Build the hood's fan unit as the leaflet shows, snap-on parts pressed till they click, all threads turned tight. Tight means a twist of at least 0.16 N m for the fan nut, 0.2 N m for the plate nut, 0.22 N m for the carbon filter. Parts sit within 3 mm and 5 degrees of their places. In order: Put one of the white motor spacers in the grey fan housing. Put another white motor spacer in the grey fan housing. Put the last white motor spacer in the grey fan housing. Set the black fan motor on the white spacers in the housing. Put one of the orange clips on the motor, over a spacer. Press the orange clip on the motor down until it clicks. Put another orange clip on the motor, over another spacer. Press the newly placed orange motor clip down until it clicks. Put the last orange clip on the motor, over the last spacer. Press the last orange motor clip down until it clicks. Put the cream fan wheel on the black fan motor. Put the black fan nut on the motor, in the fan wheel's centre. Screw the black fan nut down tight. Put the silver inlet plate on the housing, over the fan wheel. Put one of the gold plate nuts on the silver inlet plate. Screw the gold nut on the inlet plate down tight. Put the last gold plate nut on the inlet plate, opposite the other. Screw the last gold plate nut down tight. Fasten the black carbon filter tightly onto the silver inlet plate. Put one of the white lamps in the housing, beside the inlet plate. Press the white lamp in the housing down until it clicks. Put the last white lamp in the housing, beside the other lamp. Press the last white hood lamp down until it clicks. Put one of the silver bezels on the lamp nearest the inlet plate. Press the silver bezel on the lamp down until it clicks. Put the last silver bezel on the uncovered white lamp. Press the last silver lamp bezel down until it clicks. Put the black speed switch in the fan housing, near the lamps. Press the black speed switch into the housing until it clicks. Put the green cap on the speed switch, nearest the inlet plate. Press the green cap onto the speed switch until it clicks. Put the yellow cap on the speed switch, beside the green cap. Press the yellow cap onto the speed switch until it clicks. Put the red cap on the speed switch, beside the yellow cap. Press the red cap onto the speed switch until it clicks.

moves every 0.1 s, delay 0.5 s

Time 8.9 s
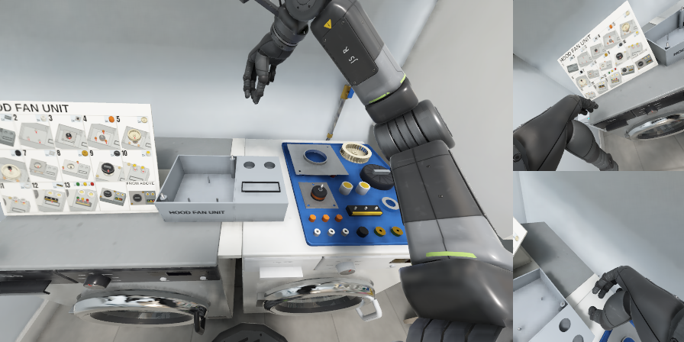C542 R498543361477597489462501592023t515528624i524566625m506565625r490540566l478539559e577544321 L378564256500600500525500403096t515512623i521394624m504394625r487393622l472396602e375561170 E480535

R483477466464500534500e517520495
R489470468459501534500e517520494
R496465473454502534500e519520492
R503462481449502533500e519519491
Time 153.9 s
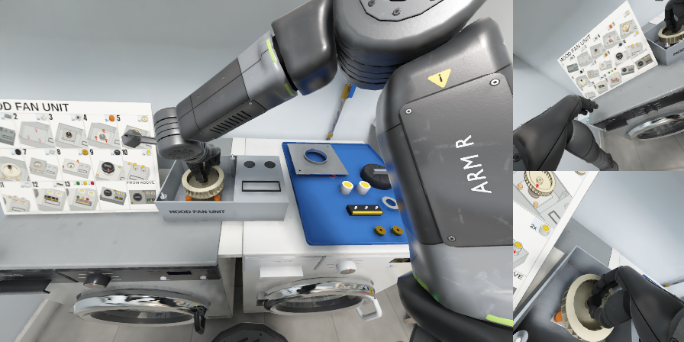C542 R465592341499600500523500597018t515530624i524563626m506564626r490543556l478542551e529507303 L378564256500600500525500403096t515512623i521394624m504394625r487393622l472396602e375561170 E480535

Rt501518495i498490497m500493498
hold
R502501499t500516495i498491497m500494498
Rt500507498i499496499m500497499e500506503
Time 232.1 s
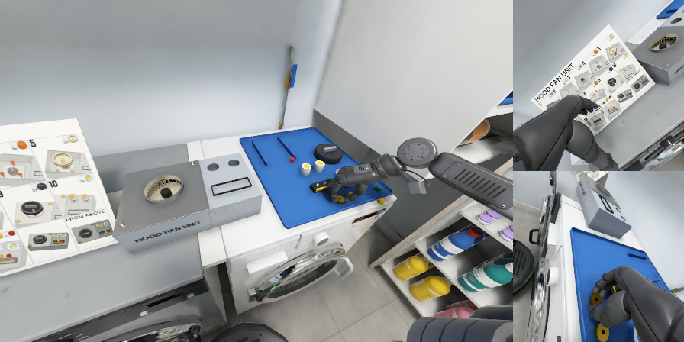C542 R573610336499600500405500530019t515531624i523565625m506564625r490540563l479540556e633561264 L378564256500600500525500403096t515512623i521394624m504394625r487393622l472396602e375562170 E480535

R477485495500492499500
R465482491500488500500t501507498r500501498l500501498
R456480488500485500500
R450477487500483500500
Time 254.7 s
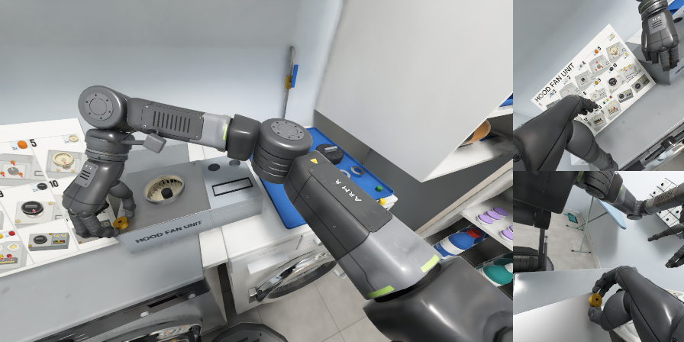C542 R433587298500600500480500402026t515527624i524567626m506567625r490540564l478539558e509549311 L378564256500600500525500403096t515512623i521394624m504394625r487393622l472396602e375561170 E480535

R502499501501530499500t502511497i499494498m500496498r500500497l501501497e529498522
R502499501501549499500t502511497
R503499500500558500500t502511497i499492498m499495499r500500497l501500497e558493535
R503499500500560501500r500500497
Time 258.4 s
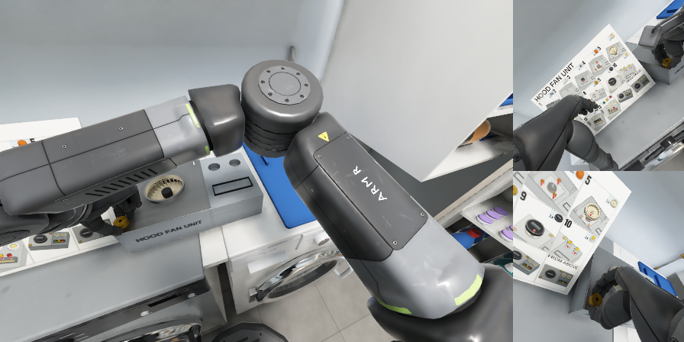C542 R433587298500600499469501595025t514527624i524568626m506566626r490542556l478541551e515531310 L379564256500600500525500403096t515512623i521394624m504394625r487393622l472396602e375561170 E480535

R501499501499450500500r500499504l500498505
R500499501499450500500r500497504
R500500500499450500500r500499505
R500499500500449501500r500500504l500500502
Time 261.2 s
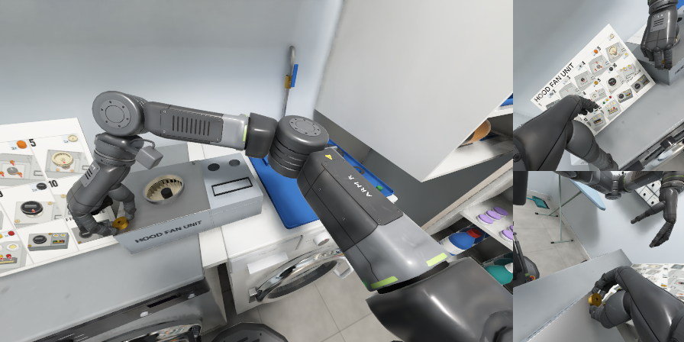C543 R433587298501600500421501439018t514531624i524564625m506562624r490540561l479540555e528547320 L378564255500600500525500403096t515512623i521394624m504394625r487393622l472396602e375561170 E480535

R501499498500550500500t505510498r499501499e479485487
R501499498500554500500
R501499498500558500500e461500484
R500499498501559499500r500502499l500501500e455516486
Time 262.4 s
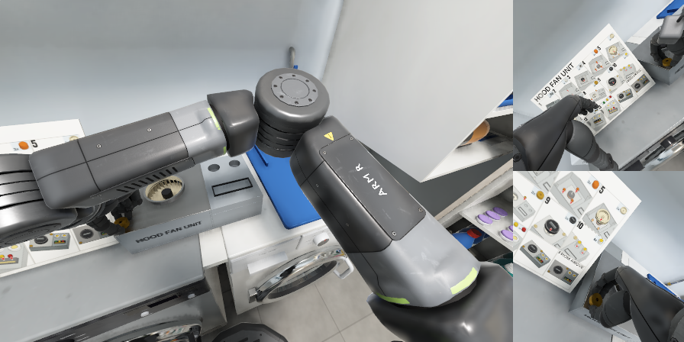C542 R433588298499600499488501599018t514531624i524564625m506563625r490543556l478542551e506531305 L378564256500600500525500403096t515512623i521394624m504394625r487393622l472396602e375562170 E480535

R502499500500445500500t500498500i500502500m500502500e538494528
R502499500500442500500
R502498500500441500500i500499500
R501499500500441500500t500499500i500499500r500499502l500499501e543513528
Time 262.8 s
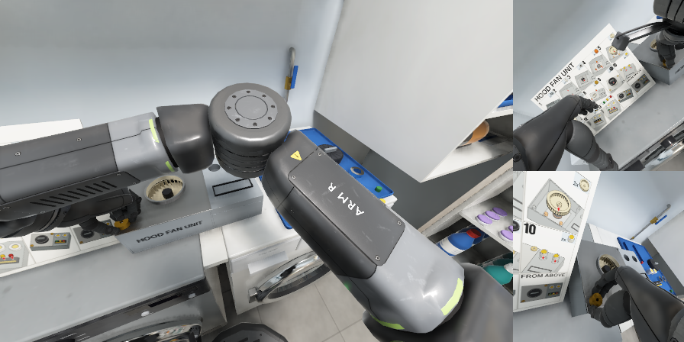C542 R433588298500600500525500597021t514530624i524566625m506565625r490543556l478542551e501533301 L379564256500600500525500403096t515512623i521394624m504394625r487393622l472396602e376562171 E480535

R501499501499441500500t501499500r500496504l501498505
R501499501499441500500r500497503
R501499502499445501500r500498503l500500503e526526516
R501499502500448501500t500499500i499501500r500501504l500500503
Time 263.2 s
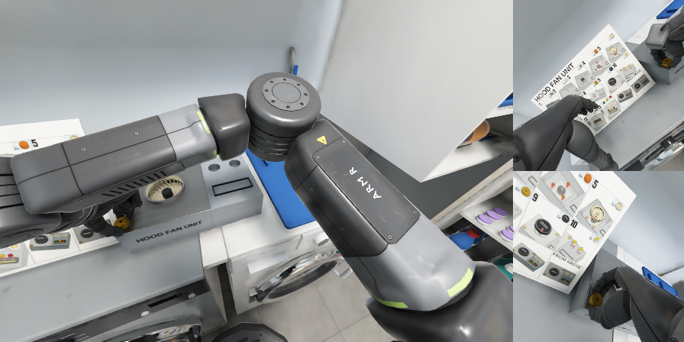C542 R433588298500600500461500592025t514528624i524568625m506567625r490543556l478542551e516532312 L379564256500600500525500403096t515512623i521394624m504394625r487393622l472396602e375562170 E480535

R500499502500451501500r500501504l500500502
R500499501499450501500r500501503
R500499500499451501500r500500502l500500501
R501499500500448500500r500500502
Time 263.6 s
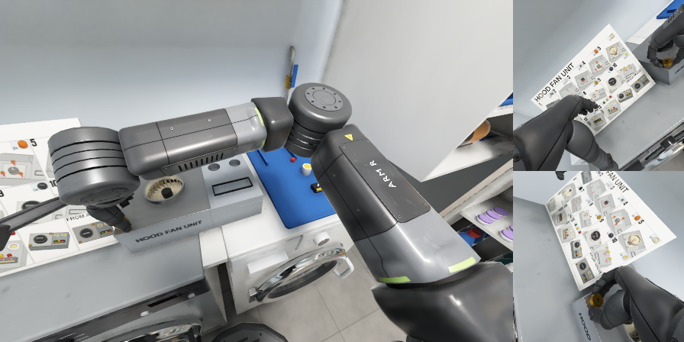C542 R433588298501600500407501537025t515527624i524567625m506567625r490540559l479540555e530540320 L378564256500600500525500403096t515512623i521394624m504394625r487393622l472396602e375561170 E480535

R501500500500445500500e464516488
R500500499500442500500l501499501e457495481
R500500499500441500500e451479474
R500498499501441501500e445474465
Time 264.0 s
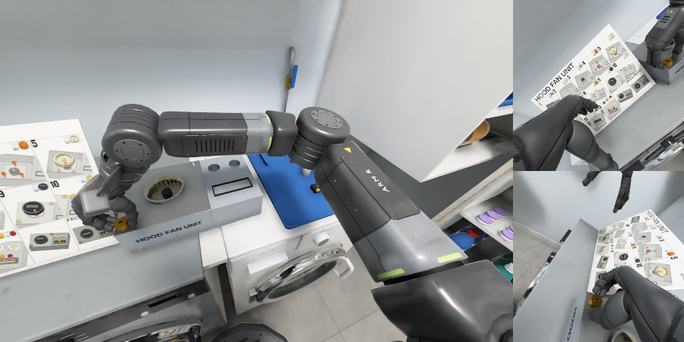C542 R433588298501600500404501472026t515526624i523567625m506567625r490541564l478540558e530552322 L378564256500600500525500403096t515512623i521394624m504394625r487393622l472396602e375562170 E480535

R501499499500445501500e444483460
R501498499500463501500r500500501
R502499499500483500500
hold
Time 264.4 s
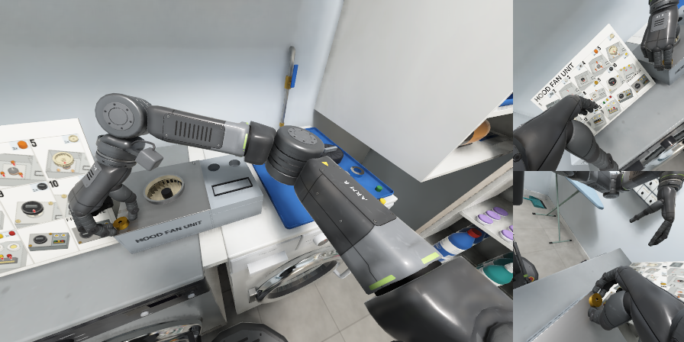C542 R433588298501600500448500415026t515526624i523567625m506567625r490541565l479539559e515552315 L378564256500600500525500403096t515512623i521394624m504394625r487393622l472396602e375561170 E480535

hold
hold
hold
hold
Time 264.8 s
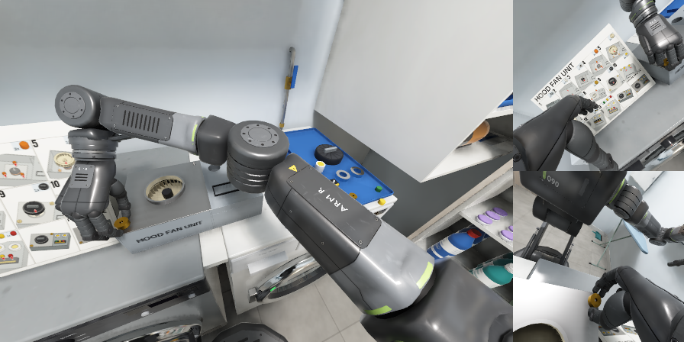C542 R433588298500600499506499400027t515526624i523567625m506567625r490541566l479539559e501548305 L379564256500600500525500403096t515512623i521394624m504394625r487393622l472396602e376561171 E480535

hold
Re497506499
Rt500501500i500499500m501499500
R501499500500499500500t500505500i500495500m501495500e495509496
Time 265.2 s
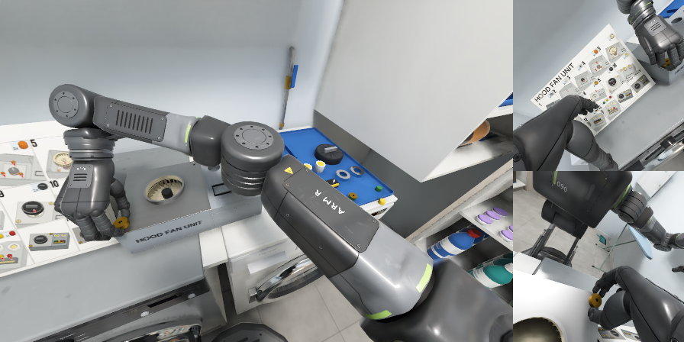C542 R433588298500600499507499400027t515526624i523567625m506567625r490541566l479539559e500548305 L379564256500600500525500403096t515512623i521394624m504394625r487393622l472396602e375561170 E480535

R501499500501498500500t500505500
Rt500503500i500498500m500499500
R502500499500501500500t500504499i500499499m499499499r500500499
R502499500500517500500t501509497i499497498m499498498r500500497l500500498
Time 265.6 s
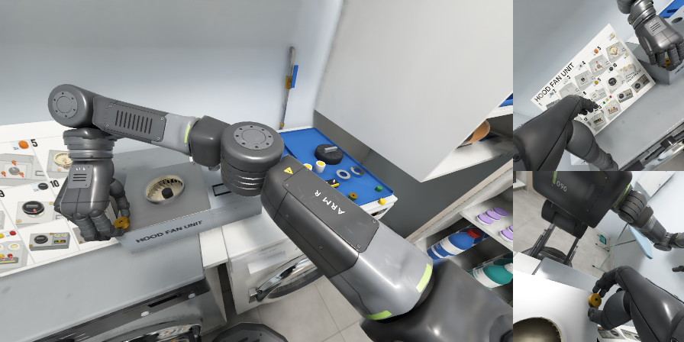C542 R433588298500600500507500400026t515526624i523567625m506567625r490541566l479539559e500549305 L379564256500600500525500403096t515512623i521394624m504394625r487393622l472396602e375561170 E480535

R502499500500538500500t501512496i499495498m500496498
R503499500500553500500t501511497r500500497l501500497e554503538
R503498500500558501500i499494499r500500497
R502498499499558501500r500500497l501501498
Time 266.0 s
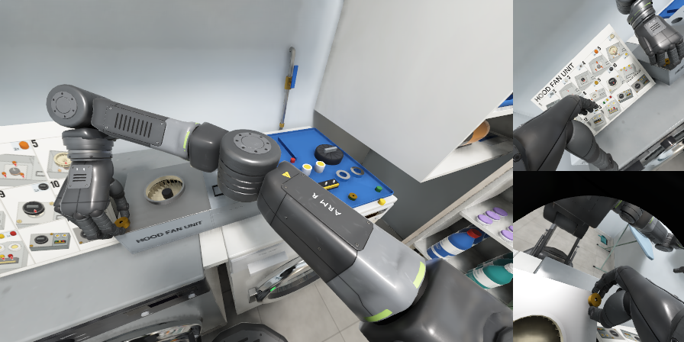C542 R432588298500600500509500400021t515528625i524565625m506564625r490541566l479539559e499551305 L379564256500600500525500403096t515512623i521394624m504394625r487393622l472396602e375562170 E480535

R501498499499558501500t503509498m500496499r500500497l500500498e547479517
R501498499499555501500r500500497l500500498
R502498499500551501500
R502498498500547501500r500501497l500501498
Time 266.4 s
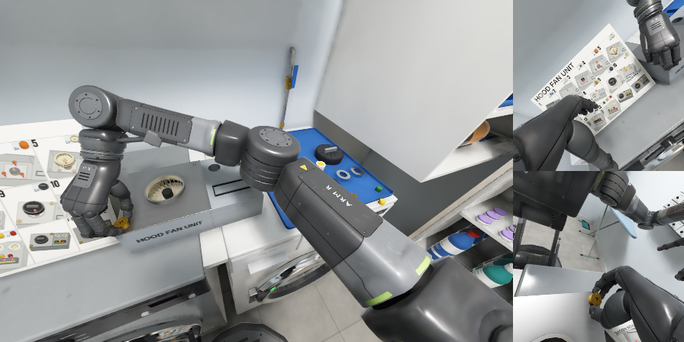C542 R433588298501600501451501413019t514531624i524565625m506563624r490540562l479539556e517551316 L379564256500600500525500403096t515512623i521394624m504394625r487393622l472396602e375561170 E480535

R502498498500546500500e505451486
R501498498499545500500
R501499499499547500500r499501499l500501499e485472484
R501499499500552500500e476489487
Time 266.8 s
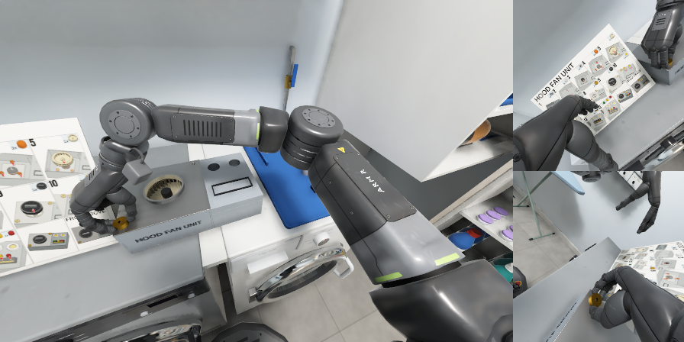C543 R433587298501600500408501460019t514530624i524564625m506563624r491540559l479539554e531541320 L378564255500600500525500403096t515512623i521394624m504394625r487393622l472396602e375561170 E480535

R501498499500556500500e467495485
R501498499500559500500r500501499l500501499e457507484
R501498499500560500500e452522486
R501499499500561499500e450524482
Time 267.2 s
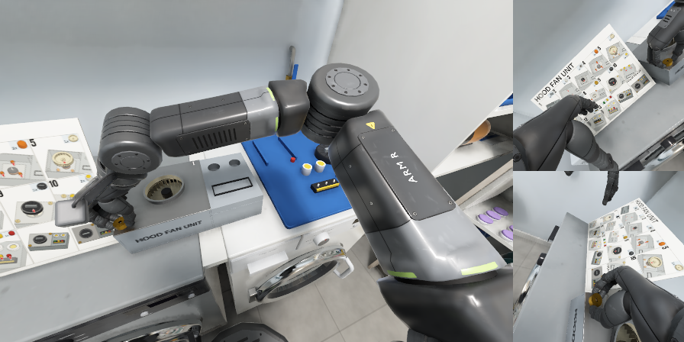C542 R433588298500600500402501519018t514530624i524564625m506563625r491541557l479540552e531525315 L378564256500600500525500403096t515512623i521394624m504394625r487393622l472396602e375561170 E480535

R501498499500560499500
R501499498500560499500e453502465
R501498498500552499500t502506498i499497499m500498499
R501498499500531499500t500501500i500499500m500499500
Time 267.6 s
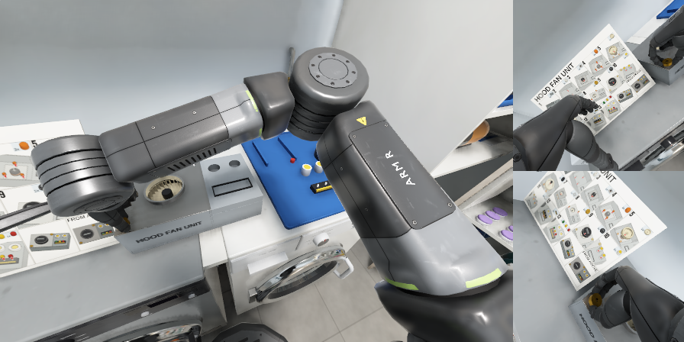C542 R433587298499600499449500586019t514531624i524564625m506563625r490542556l478542551e518528311 L378564256500600500525500403096t515512623i521394624m504394625r487393622l472396602e375561170 E480535

R501498499500504499500t500499500i500501500m500501500
R502499500500473499500t500498500i500501500
R502499500500452499500t500498500i500502500m500502500e530492522
R503499500500443500500t500498500
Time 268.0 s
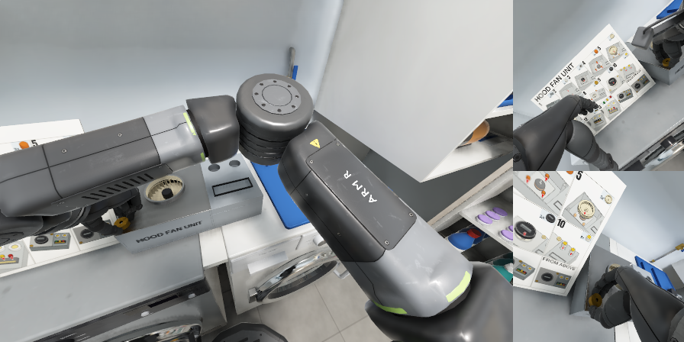C542 R433588298499600500522500597019t514531624i524564625m506564625r490543556l478542551e502531301 L379564256500600500525500403096t515512623i521394624m504394625r487393622l472396602e375561170 E480535

R502499500500442500500
R502499500500441500500t500499500r500500501e545511530
R501499501500441500500r500498503l500499501
R501498501499442500500r500497503e539520524
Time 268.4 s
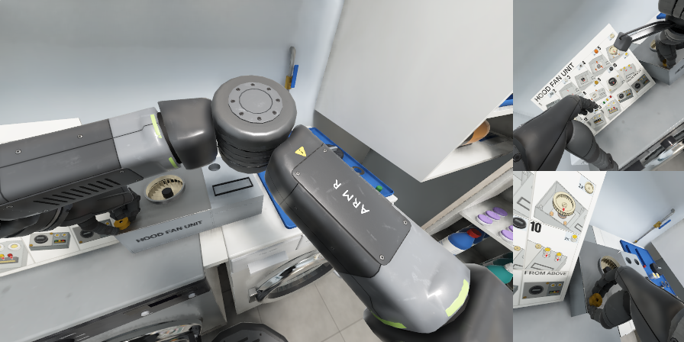C542 R433587298500600500510500600022t514529624i524566625m506566625r490543556l478542551e506530304 L379564256500600500525500403096t515512623i521394624m504394625r487393622l472396602e376561171 E480535

R501499501499445500500t501499500r500498503l501498505
R501499501499447501500r500500505l500499504
R500499501499449501500m500501500r500500505
R500499501499451501500r500501503l500500502
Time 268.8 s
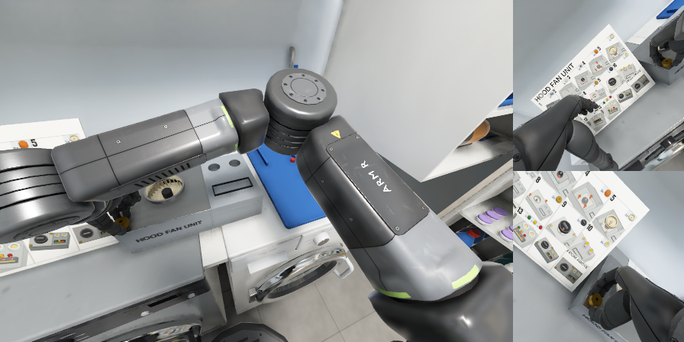C542 R433588298501600500437500578025t514527624i524567625m506567625r490542556l478542551e523533315 L379564256500600500525500403096t515512623i521394624m504394625r487393622l472396602e375561170 E480535

R500499501500451501500r500500502
R500499501500449501500r500500502l501500502
R500499500500446500500r500500502e470522491
R501500499500444500500l500500502e462509486
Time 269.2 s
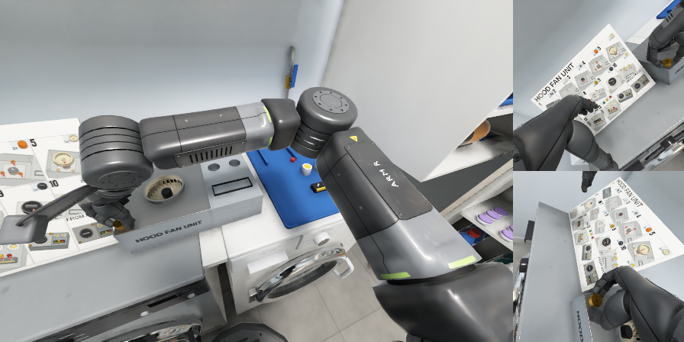C542 R433587298501600500401501515026t515526624i524567625m506567625r490540562l478540555e532543321 L378564256500600500525500403096t515512623i521394624m504394625r487393622l472396602e375561170 E480535

R501500499500443500500e457489480
R501500499500441500500e450479472
R500498499500441501500l501499501e443477462
R500498498500448501500
